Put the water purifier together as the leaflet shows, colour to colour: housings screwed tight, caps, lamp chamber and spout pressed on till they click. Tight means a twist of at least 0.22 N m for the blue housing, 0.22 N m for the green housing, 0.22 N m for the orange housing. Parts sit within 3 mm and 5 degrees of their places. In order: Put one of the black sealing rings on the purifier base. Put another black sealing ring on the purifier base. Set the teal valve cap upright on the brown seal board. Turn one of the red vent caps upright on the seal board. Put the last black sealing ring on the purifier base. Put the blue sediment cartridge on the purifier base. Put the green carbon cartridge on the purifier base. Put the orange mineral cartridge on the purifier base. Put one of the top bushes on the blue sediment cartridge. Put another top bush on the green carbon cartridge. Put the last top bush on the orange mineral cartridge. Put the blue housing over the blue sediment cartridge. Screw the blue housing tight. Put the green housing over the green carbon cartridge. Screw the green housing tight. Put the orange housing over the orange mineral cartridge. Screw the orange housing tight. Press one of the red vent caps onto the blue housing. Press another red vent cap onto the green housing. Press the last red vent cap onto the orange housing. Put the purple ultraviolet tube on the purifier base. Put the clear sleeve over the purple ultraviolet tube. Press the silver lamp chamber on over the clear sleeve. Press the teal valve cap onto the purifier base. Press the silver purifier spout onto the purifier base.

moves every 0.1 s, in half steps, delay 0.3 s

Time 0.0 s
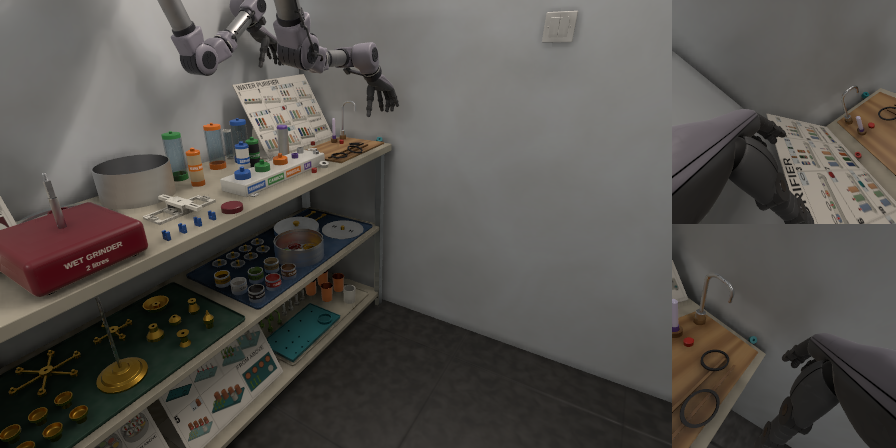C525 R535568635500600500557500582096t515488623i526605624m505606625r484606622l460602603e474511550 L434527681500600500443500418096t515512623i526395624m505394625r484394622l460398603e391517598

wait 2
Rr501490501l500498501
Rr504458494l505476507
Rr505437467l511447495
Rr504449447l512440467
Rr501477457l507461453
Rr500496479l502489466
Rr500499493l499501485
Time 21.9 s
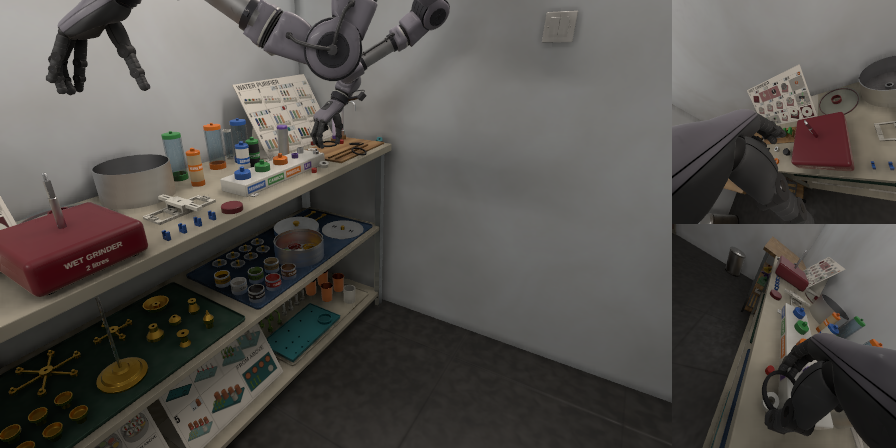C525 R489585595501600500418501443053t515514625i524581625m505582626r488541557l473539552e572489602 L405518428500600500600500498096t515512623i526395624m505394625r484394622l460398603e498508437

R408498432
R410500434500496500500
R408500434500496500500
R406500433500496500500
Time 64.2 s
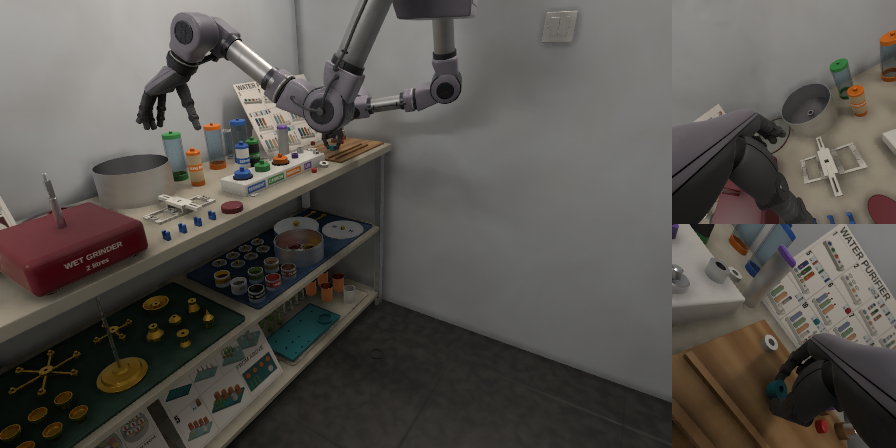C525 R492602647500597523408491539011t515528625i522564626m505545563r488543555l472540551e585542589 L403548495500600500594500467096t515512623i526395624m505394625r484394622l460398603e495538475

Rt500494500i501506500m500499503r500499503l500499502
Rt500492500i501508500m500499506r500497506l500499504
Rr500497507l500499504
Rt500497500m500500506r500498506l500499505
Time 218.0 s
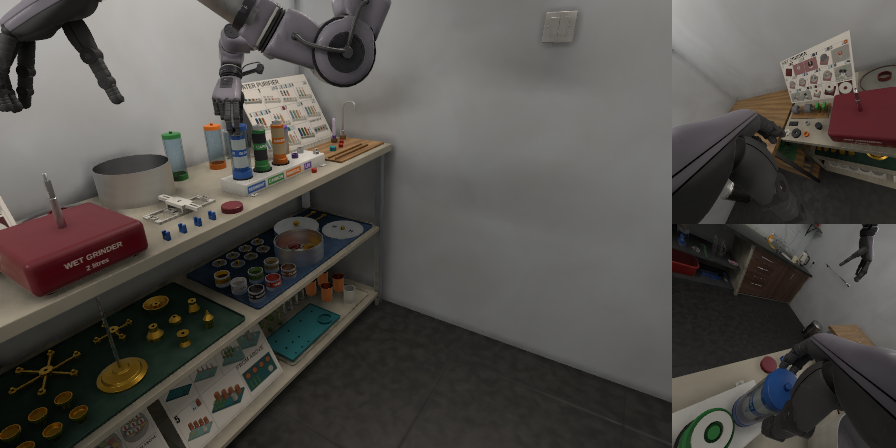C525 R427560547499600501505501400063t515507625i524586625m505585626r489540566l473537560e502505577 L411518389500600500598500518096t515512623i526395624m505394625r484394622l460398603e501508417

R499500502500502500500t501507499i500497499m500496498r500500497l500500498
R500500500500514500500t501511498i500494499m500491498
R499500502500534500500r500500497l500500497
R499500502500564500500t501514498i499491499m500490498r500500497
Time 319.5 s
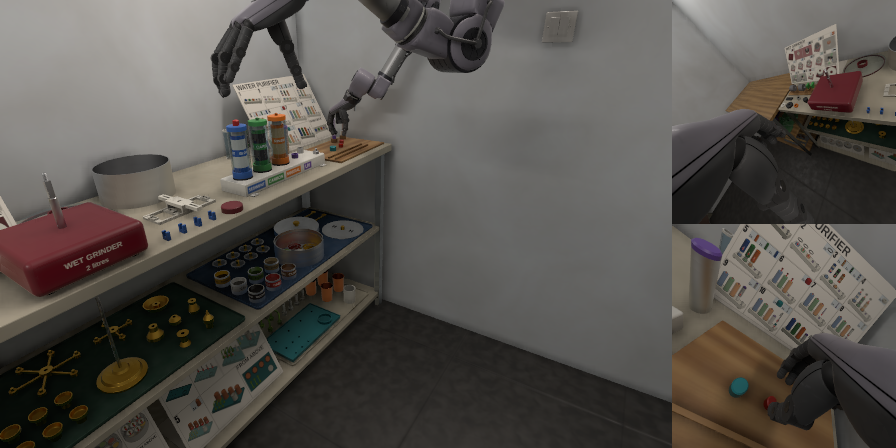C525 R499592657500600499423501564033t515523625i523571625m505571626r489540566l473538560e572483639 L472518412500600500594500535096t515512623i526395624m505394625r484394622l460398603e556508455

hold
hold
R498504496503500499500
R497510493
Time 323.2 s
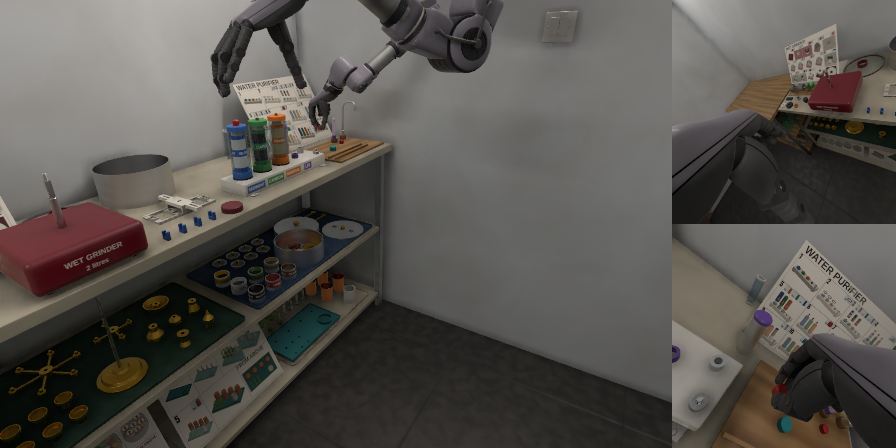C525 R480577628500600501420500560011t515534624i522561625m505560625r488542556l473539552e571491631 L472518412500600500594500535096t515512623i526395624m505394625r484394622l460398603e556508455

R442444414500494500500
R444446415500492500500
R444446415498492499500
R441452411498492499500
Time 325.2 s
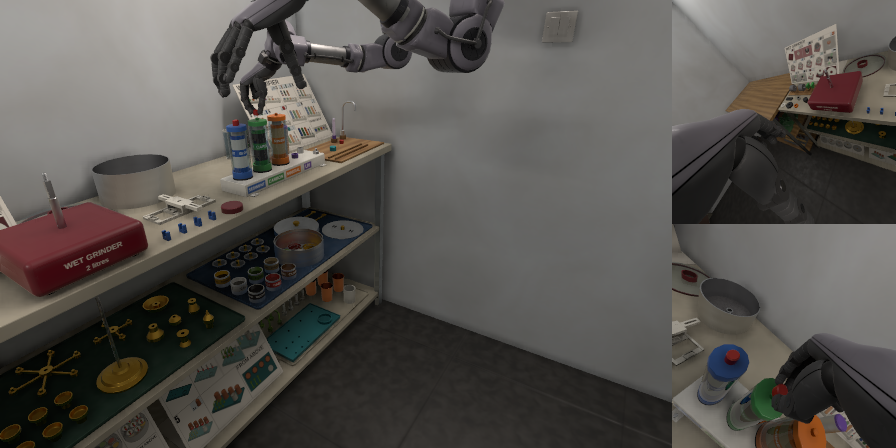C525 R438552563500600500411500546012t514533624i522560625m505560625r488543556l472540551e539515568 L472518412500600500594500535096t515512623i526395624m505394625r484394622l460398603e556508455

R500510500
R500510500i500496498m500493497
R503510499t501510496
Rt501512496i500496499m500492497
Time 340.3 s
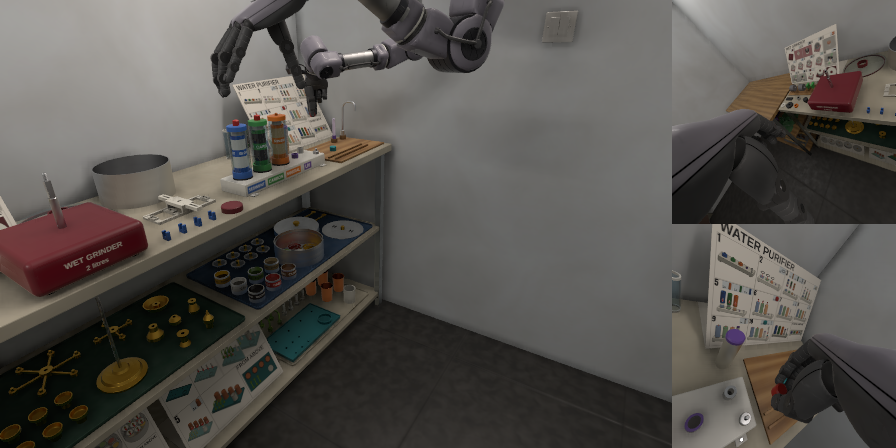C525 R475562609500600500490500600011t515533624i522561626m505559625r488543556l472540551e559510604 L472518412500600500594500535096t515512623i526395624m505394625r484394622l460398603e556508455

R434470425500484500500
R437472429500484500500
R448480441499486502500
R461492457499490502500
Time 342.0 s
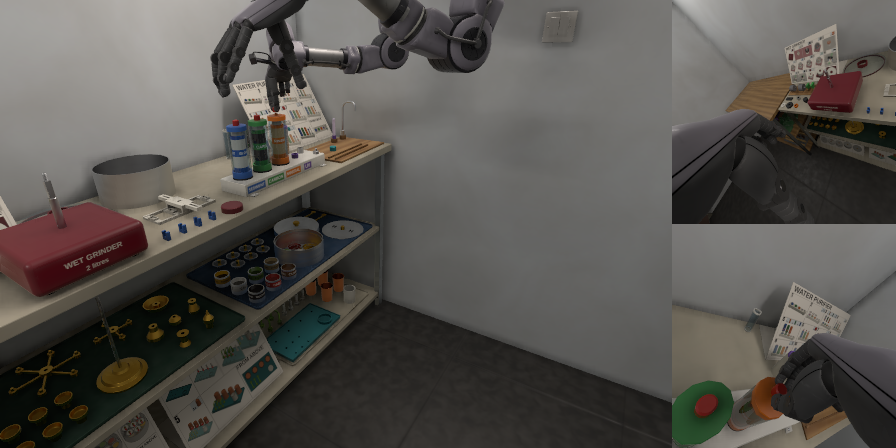C525 R450553581500600500470500595011t515533624i522561626m505559625r488543556l472540551e537515572 L472518412500600500594500535096t515512623i526395624m505394625r484394622l460398603e556508455

hold
hold
Rt502516495i499491497m500493497
Rt503525489i499486494m500489494r500500501l500500501
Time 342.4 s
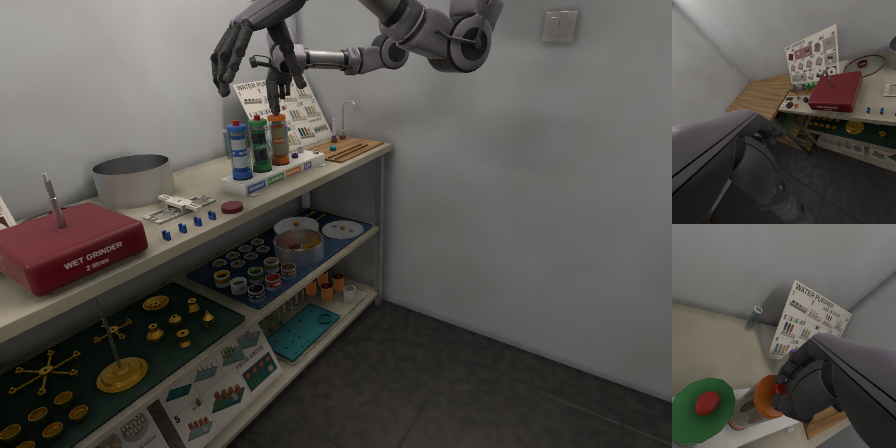C525 R450555581500600500470500595011t515533624i522561626m505559625r488543556l472540551e538515572 L472518412500600500594500535096t515512623i526395624m505394625r484394622l460398603e556508455

R500502500t504529487i499484493m500487493
R499506502t503526490i499485495m500488495
R499510502t502520493i499488496m500491496r500500499l500500499
R502512501
R502516501t503526490i499486495m500489495
R502516501t504530487i499485494m500488494
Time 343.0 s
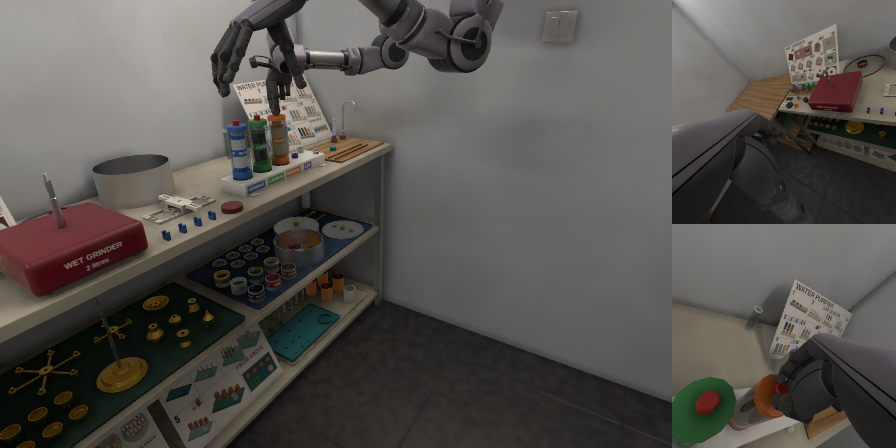C525 R450555581500600500470500595010t515534624i522560625m505558625r488543557l472540552e538515572 L472518412500600500594500535096t515512623i526395624m505394625r484394622l460398603e556508455

R500500500500500500500t504531486m500487493
hold
hold
hold
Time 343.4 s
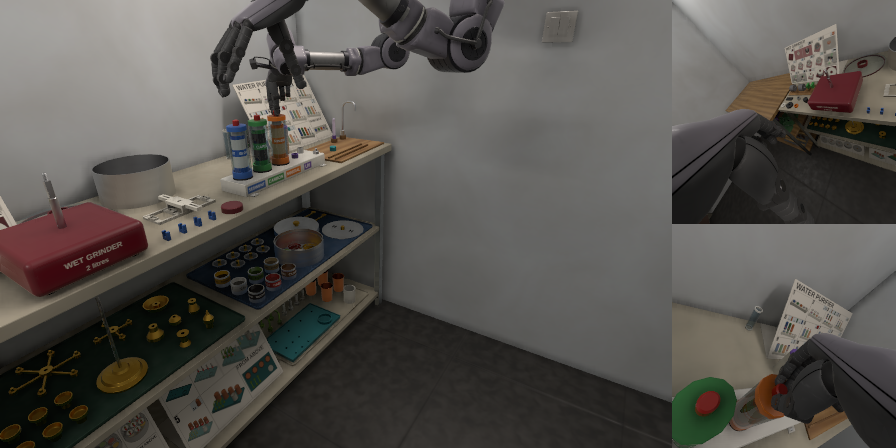C525 R450556581499600500470500595010t515533624i521559625m505557624r488543555l472540550e538515572 L472518412500600500594500535096t515512623i526395624m505394625r484394622l460398603e556508455

hold
hold
R500500500
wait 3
Rt504529488m500487494
Rt501514495i499493497m500494497
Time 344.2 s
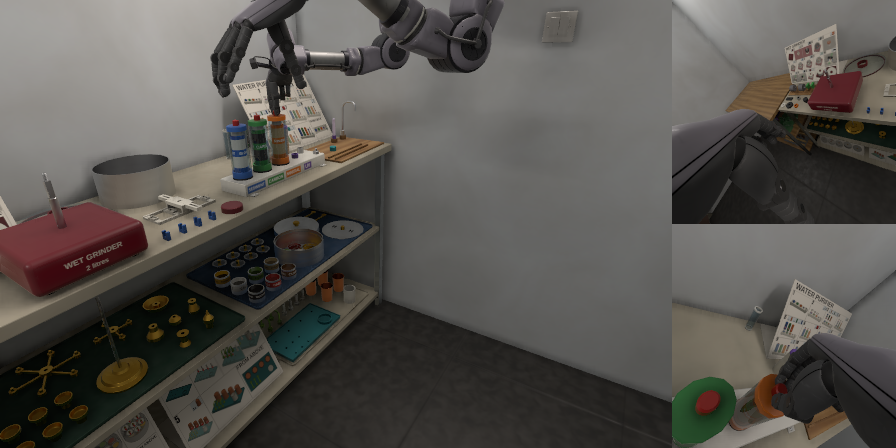C525 R450556581499600500470499595010t515534624i522560625m505558625r488543555l472540550e538515572 L472518412500600500594500535096t515512623i526395624m505394625r484394622l460398603e555508455

Rt500500499i500501500m500499500
Rt500499500m500501500
hold
Rt500501500i500501500m500501500
Rt500499500i500502500m500502500
Rt500495500i501506500m500506500r500499501l500500501
Rt500491500i501509500m500511500r500499505l500499504
Rt500493500i501507500r500497506
Rt500497500i500503500m500505500r500498507l500499504
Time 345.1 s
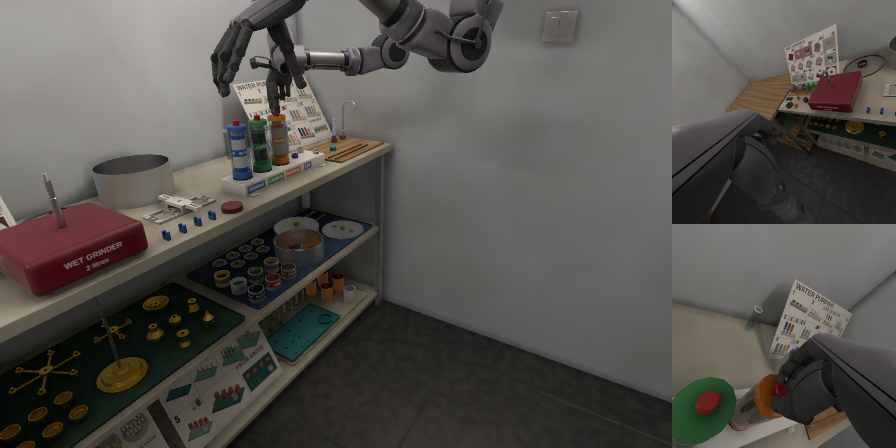C525 R450556581499600500470499595015t515531624i522562625m505560625r488543555l472540550e538515572 L472518412500600500594500535096t515512623i526395624m505394625r484394622l460398603e556508455

Rr500499505l500499504
Rr500500504l500499504
R511496509l500499504
R529492522
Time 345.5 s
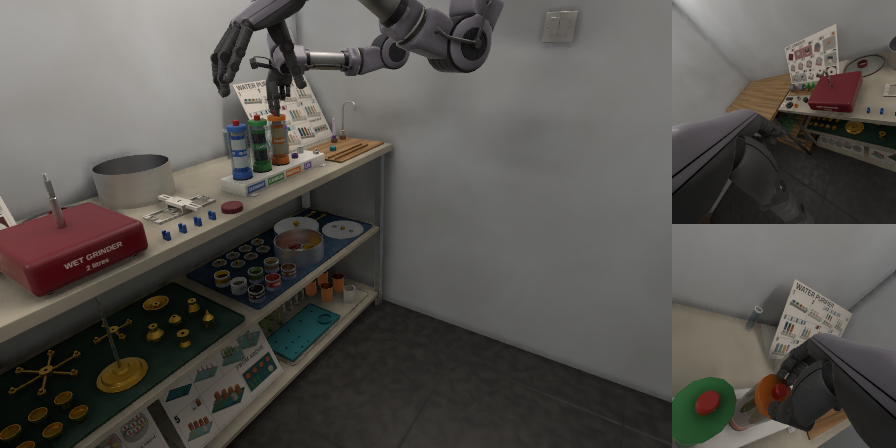C525 R450556581499600500470499595031t515523624i523570625m505570625r489540562l473539554e538515572 L472518412500600500594500535096t515512623i526395624m505394625r484394622l460398603e556508455

R543488543r500500501
R549486564
R540488584
R521496595499498497500
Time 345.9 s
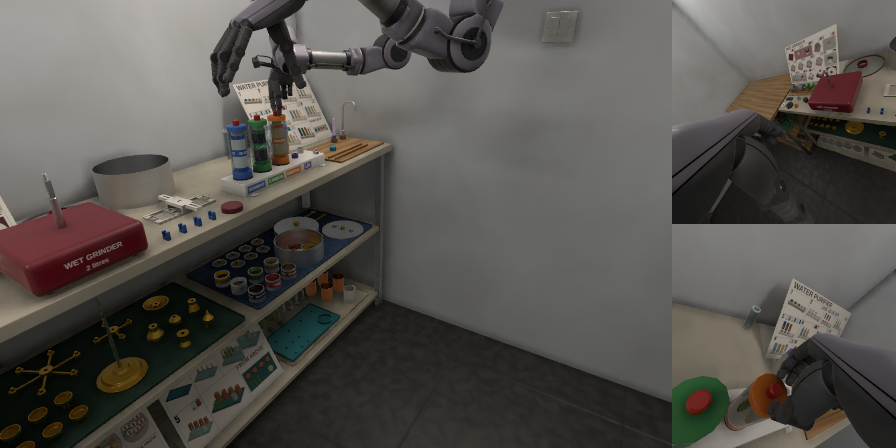C525 R452555583499600500470500595031t515524624i523570625m505570625r489540565l473538559e541515574 L472518412500600500594500535096t515512623i526395624m505394625r484394622l460398603e556508455

R499504603
R485510605
R481512598
R479512589
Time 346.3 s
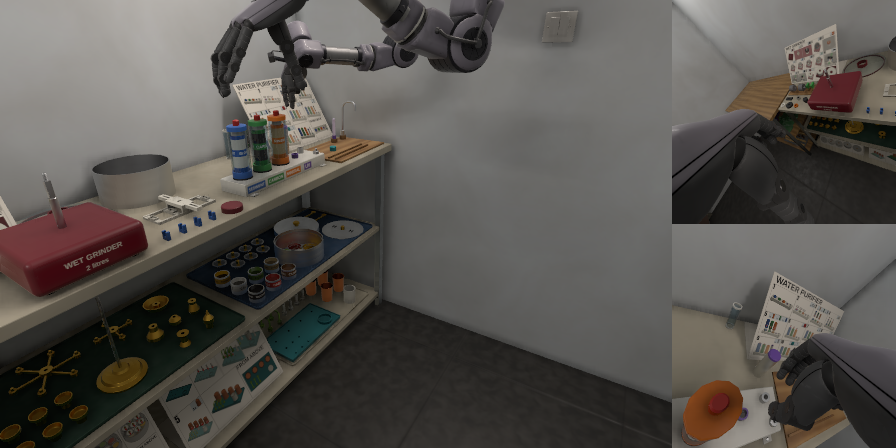C525 R460553599500600500469500595031t515524624i523570625m505570625r489540566l473538560e548514593 L472518412500600500594500535096t515512623i526395624m505394625r484394622l460398603e556508455

R484508564
R493504529
hold
hold
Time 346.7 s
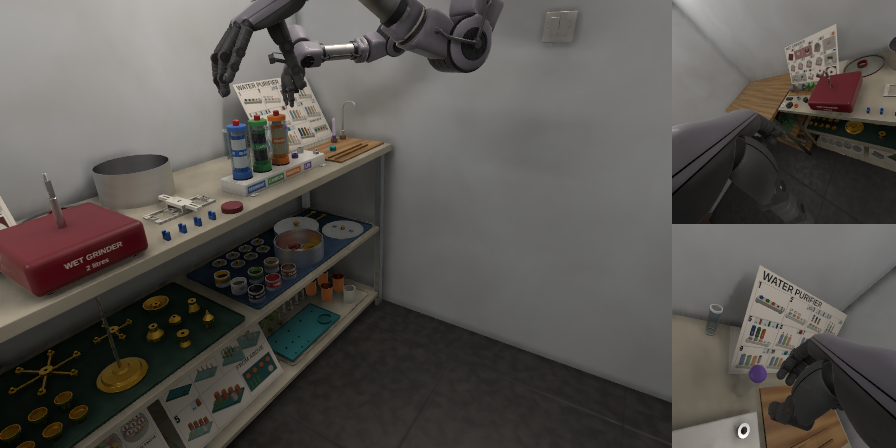C525 R457555620501600500469500595031t515524624i523570625m505570625r489540566l473538560e545506616 L472518412500600500594500535096t515512623i526395624m505394625r484394622l460398603e556508455

hold
hold
hold
R499500497
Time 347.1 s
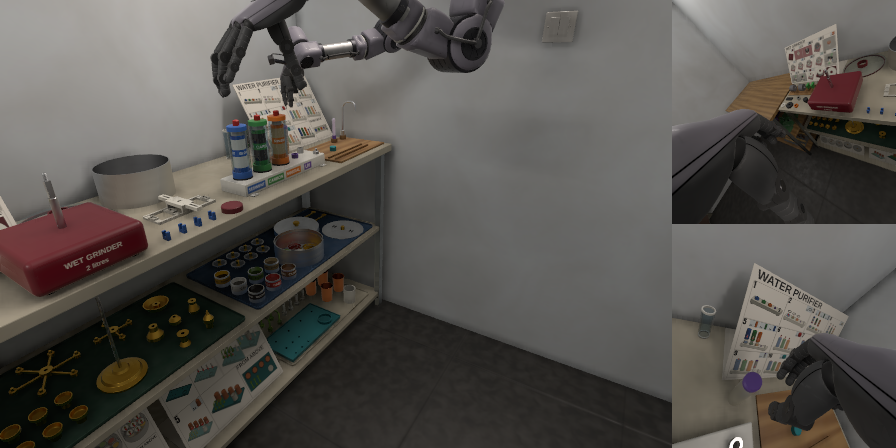C525 R456556623500600500469500595031t515524624i523570625m505570625r489540566l473538560e544504619 L472518412500600500594500535096t515512623i526395624m505394625r484394622l460398603e556508455

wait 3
B501500499
B506502491
B516506478
B528509463
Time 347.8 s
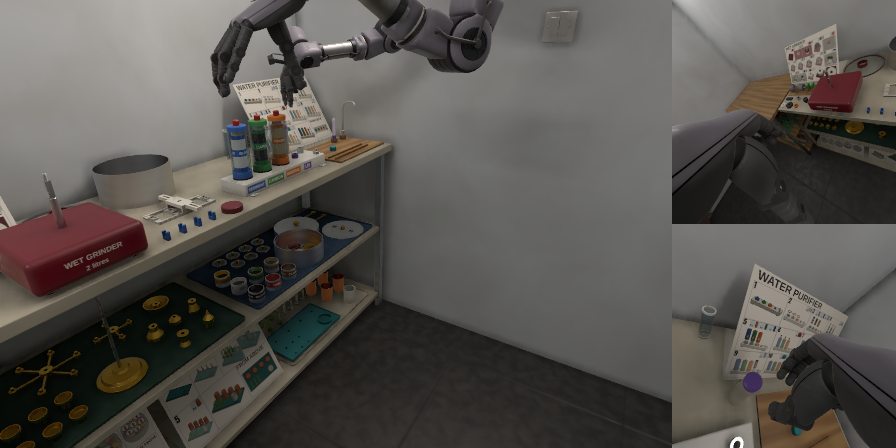C525 R456556623500600500469500595031t515524624i523570625m505570625r489540566l473538560e544504619 L472518412500600500594500535096t515512623i526395624m505394625r484394622l460398603e556508455

B539512450
B548514438
B554515430
B557516425
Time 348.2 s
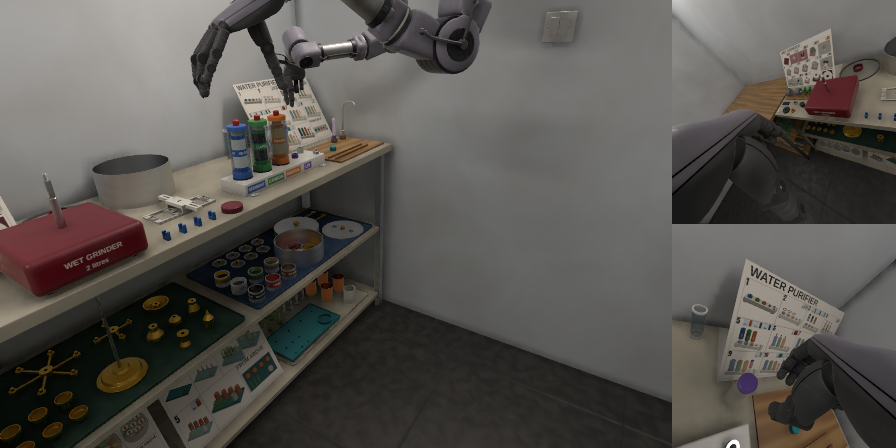C525 R457556626500600500474500597031t515524624i523570625m505570625r489540566l473538560e544504616 L461518414500600500596500529096t515512623i526395624m505394625r484394622l460398603e547508452

B557516424
B556515426
B552514432
B546513440
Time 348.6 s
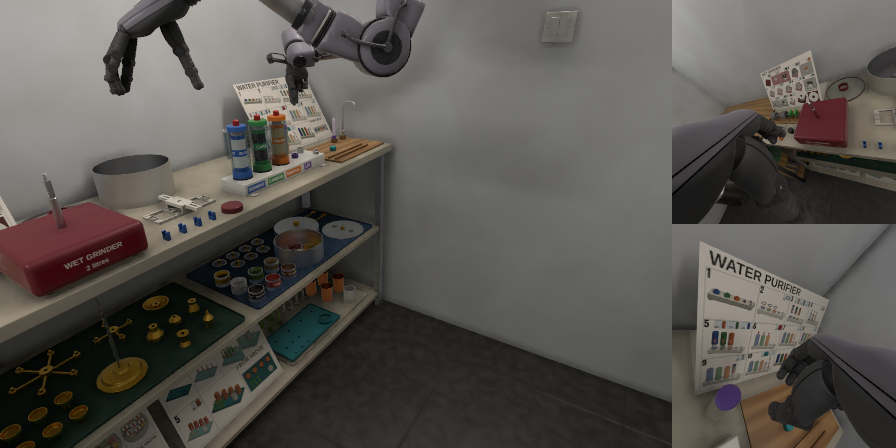C525 R459556634500600500493500600031t515524624i523570625m505570625r489540566l473538560e544504609 L423518426500600500599500510096t515512623i526395624m505394625r484394622l460398603e514508447

B536511451
B527509463
B516505478
hold
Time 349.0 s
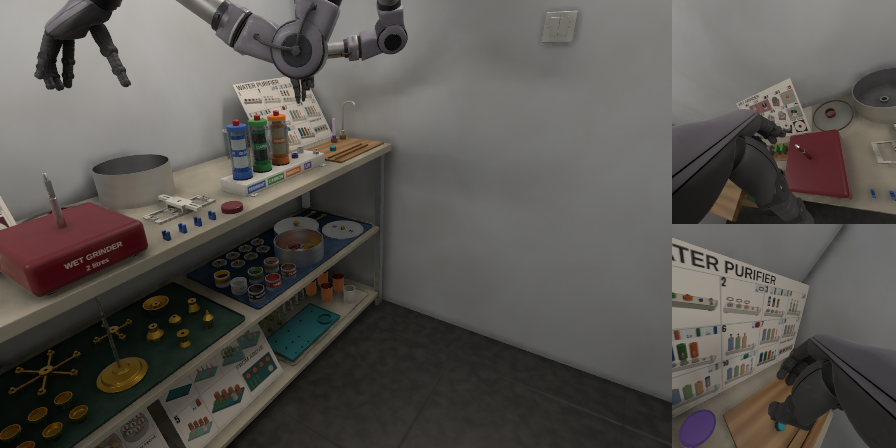C525 R464556643500600500513500599031t515524624i523570625m505570625r489540566l473538560e542504601 L387518446500600500600500490096t515512623i526395624m505394625r484394622l460398603e481508448

hold
hold
hold
hold
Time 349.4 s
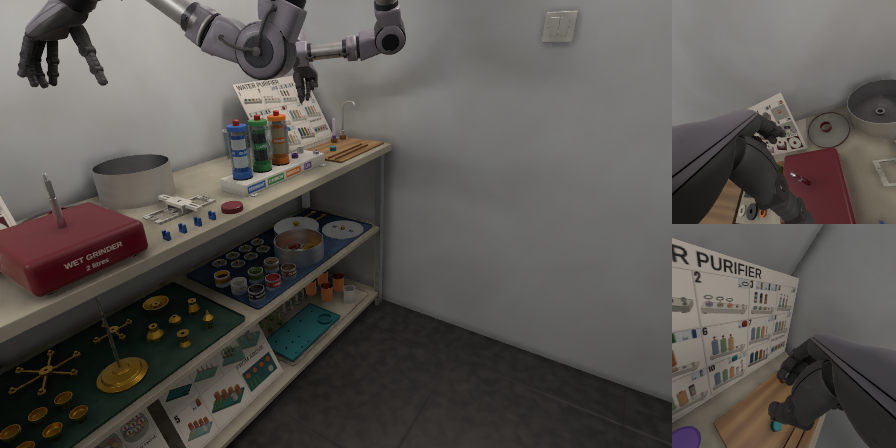C525 R467556646500600500521500598031t515524624i523570625m505570625r489540566l473538560e541504598 L375518456500600500599500483096t515512623i526395624m505394625r484394622l460398603e469508451

hold
R513506515t500501500
R526514534t500502500
R541522553t501509498i500496499m500496499r500500499l500500499
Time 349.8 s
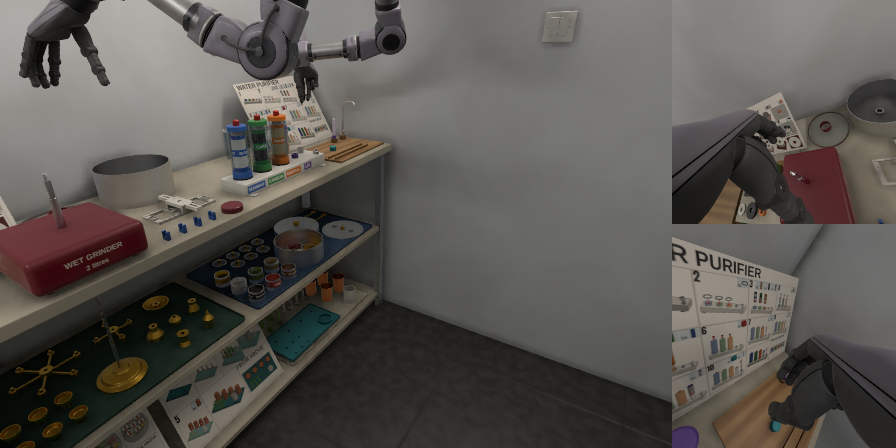C525 R467556646500600500521500598031t515524624i523570625m505570625r489540566l473538560e541504598 L375518455500600500599500483096t515512623i526395624m505394625r484394622l460398603e469508451

R546530561t500501500i500498500m500498500r500499500l500499500
R552534567t501506499i500497500m500497500r500500499l500500499
R556536572t500497501i500501501m500501501r500500501l500500501
R560536574m500500501
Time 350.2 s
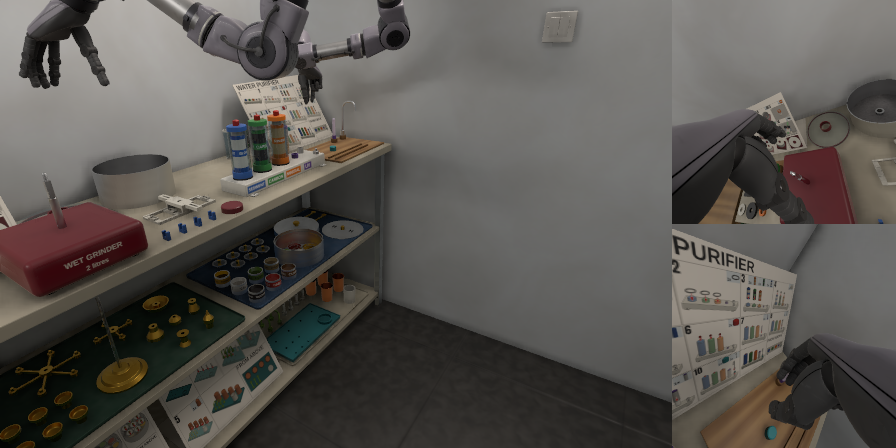C525 R472559652501600500521500598027t515527624i522569625m505569625r489540566l473538559e545500603 L375518455500600500599500483096t515512623i526395624m505394625r484394622l460398603e469508450

R558536572
R550532565
R545530555t500499500
R532530540
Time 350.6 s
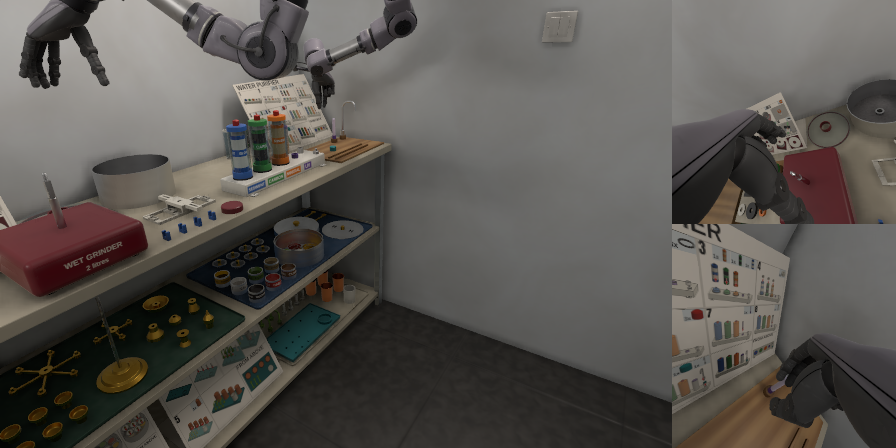C525 R483566667501600500521500598025t515528624i522568625m505568625r489540566l473538560e550492612 L375518455500600500599500483096t515512623i526395624m505394625r484394622l460398603e469508450

R521528525
R507516510
R504506502
hold
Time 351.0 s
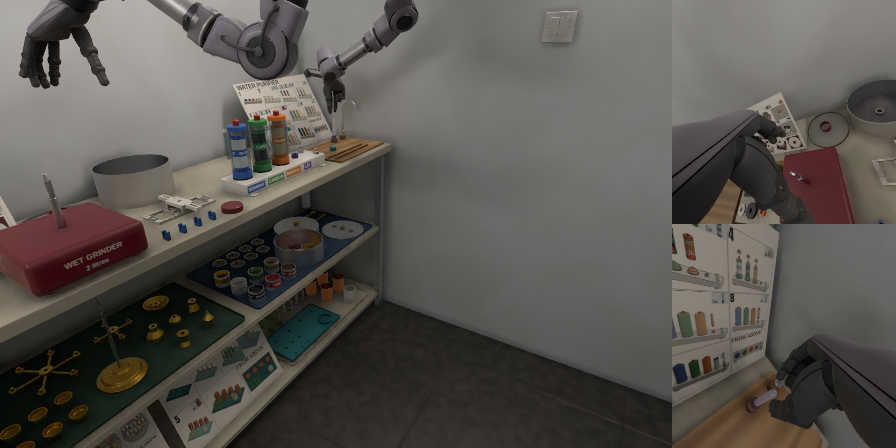C525 R492573678501600499521500598027t515526624i522568626m505568626r489540567l473538560e551489615 L375518455500600500599500483096t515512623i526395624m505394625r484394622l460398603e469508450

hold
R500518500
R500534502502502502500
R498538500
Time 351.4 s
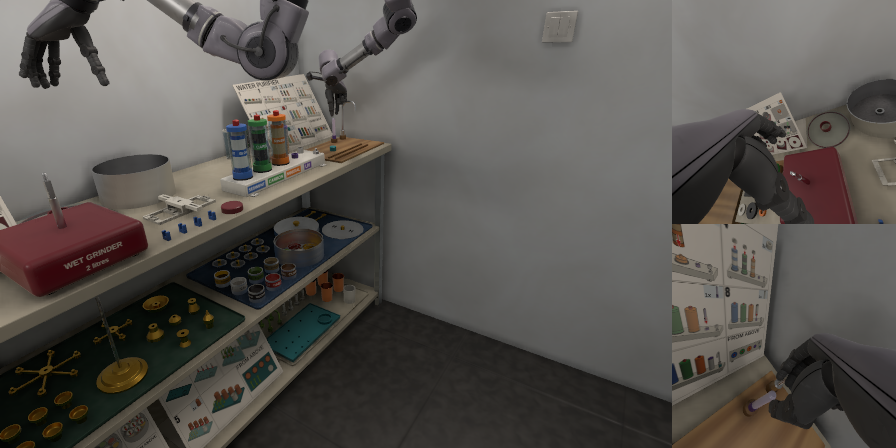C525 R494575680500600500521500598027t515526624i522568626m505568626r489540567l473538560e550490614 L375518455500600500599500483096t515512623i526395624m505394625r484394622l460398603e469508450

R500530500500500500500t500502500i500497500m500497500
R500522500t500505500i499494500m500495500
R500514500
R500506500t500502499i500498499m500498499r500500499l500500499
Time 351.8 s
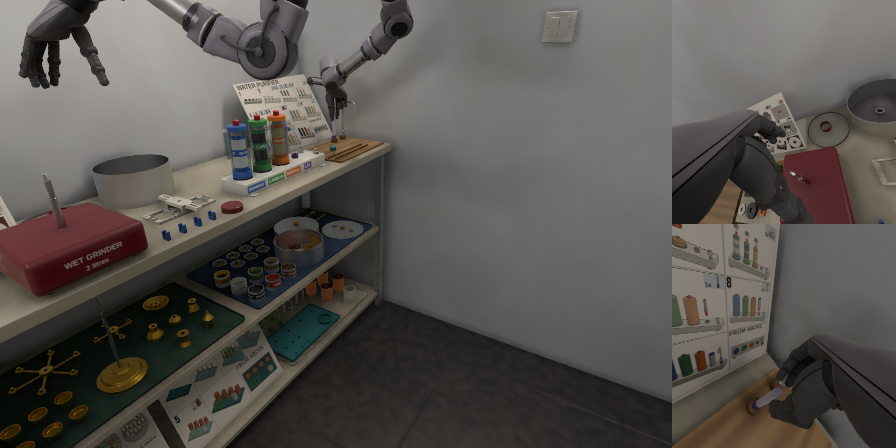C525 R493581680499600500521500598027t515526624i522568626m505568626r489540567l473538560e547494611 L375518455500600500599500483096t515512623i526395624m505394625r484394622l460398603e469508451

Rt500506498i500496498m500496498r500500498l500500498
Rt500499500i500499500m500499500r500500499l500500499
Rt500502500i500498500m500498500
Rt500497501i500502501m500501501r500500501l500500501
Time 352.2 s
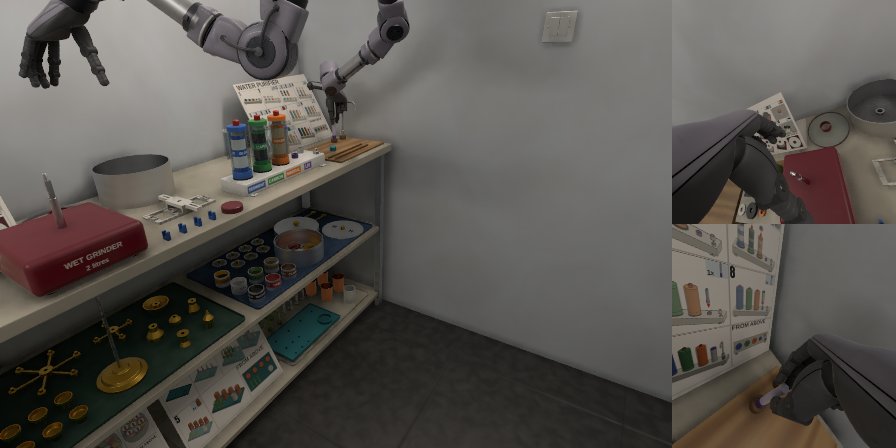C525 R494584680500600500521500598017t515530624i522562625m505563625r489540566l473538560e544496609 L375518455500600500599500483096t515512623i526395624m505394625r484394622l460398603e469508451

Rt500502501i500498500m500497500
Rt500503500i500496500m500496500
Rt500504500m500495500
Rt500505500i500496500m500495500
Rt500502500i500496500m500495500
